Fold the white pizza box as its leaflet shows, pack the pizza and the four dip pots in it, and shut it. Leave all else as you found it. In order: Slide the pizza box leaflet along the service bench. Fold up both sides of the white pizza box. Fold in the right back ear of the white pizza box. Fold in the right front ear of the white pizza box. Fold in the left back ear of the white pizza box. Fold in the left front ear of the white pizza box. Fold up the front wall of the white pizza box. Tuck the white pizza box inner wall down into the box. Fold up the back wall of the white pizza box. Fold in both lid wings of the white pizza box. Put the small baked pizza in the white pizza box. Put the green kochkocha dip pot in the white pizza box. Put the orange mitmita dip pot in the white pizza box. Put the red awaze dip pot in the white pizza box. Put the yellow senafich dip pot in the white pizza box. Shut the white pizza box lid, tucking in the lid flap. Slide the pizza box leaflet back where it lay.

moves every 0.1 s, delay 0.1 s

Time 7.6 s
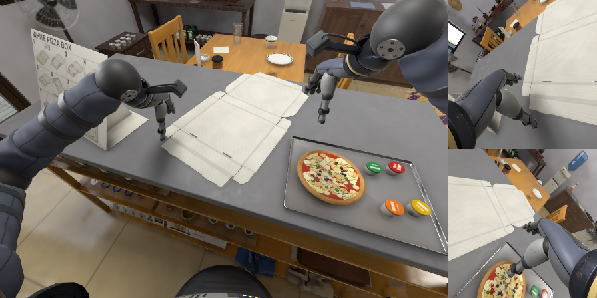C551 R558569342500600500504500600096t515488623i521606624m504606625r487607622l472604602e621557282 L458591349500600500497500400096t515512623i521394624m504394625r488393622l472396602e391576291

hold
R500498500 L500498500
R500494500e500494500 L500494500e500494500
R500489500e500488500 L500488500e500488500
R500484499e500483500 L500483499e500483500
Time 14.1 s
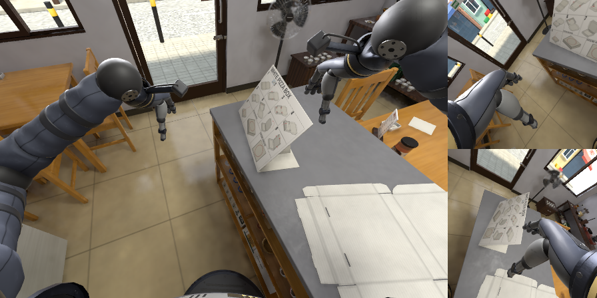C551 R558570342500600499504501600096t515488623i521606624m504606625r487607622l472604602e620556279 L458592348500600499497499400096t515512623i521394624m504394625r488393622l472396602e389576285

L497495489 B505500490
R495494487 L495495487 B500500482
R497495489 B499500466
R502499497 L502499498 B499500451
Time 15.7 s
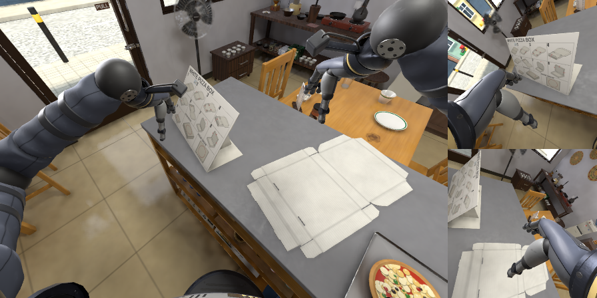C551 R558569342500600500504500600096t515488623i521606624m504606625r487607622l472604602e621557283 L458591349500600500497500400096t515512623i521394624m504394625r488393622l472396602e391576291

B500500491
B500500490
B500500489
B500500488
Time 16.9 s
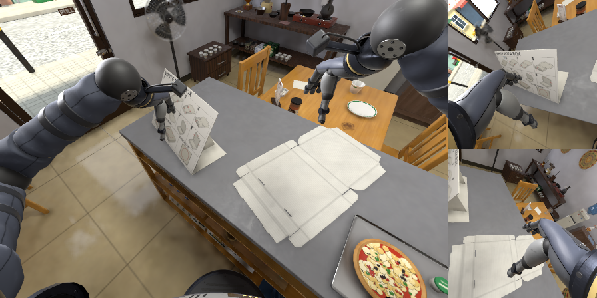C551 R558569342500600500504500600096t515488623i521606624m504606625r487607622l472604602e620557283 L458591349500600500497500400096t515512623i521394624m504394625r488393622l472396602e390576291

B500500483
B500500483
B500500483
B500500484
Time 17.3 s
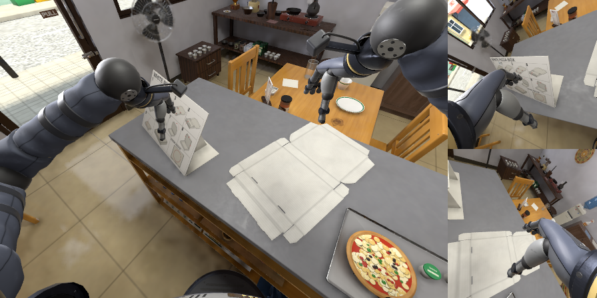C551 R558569342500600500504500600096t515488623i521606624m504606625r487607622l472604602e620557283 L458591349500600500497500400096t515512623i521394624m504394625r488393622l472396602e390576291

B500500485
B500500486
B500500487
B500500488
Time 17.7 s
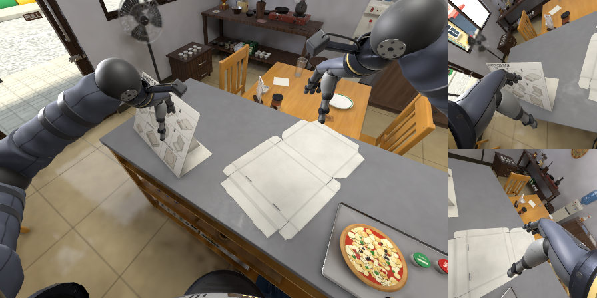C551 R558569342500600500504500600096t515488623i521606624m504606625r487607622l472604602e620557283 L458591349500600500497500400096t515512623i521394624m504394625r488393622l472396602e390576291

B500500489
B500500490
B500500492
B500500494
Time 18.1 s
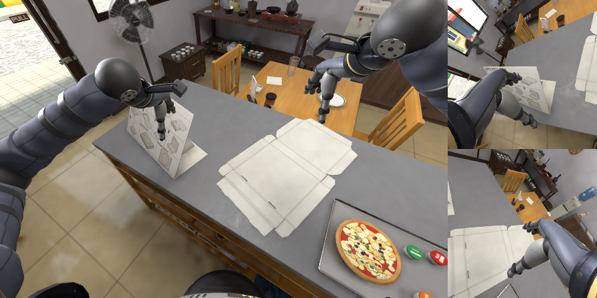C551 R558569342500600500504500600096t515488623i521606624m504606625r487607622l472604602e620557283 L458591349500600500497500400096t515512623i521394624m504394625r488393622l472396602e390576291

B500500495
B500500497
hold
B500500499
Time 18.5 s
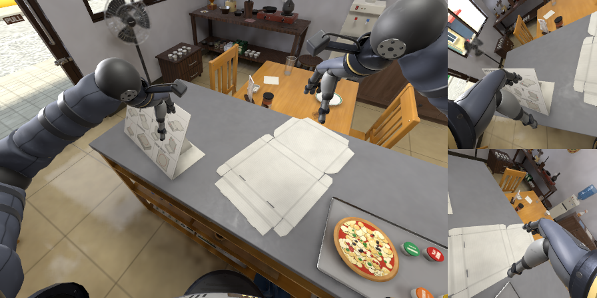C551 R558569342500600500504500600096t515488623i521606624m504606625r487607622l472604602e621557283 L458591349500600500497500400096t515512623i521394624m504394625r488393622l472396602e390576291

hold
B500500499
B500500498
hold
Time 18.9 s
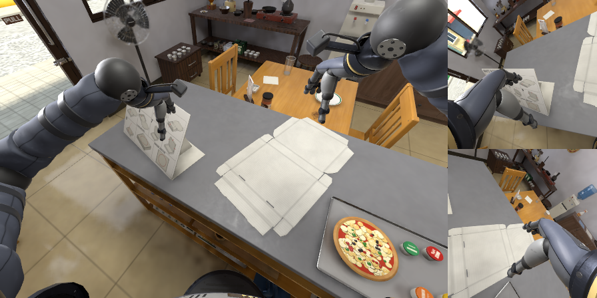C551 R558569342500600500504500600096t515488623i521606624m504606625r487607622l472604602e621557283 L458591349500600500497500400096t515512623i521394624m504394625r488393622l472396602e390576291

B500500497
B500500496
B500500495
B500500495
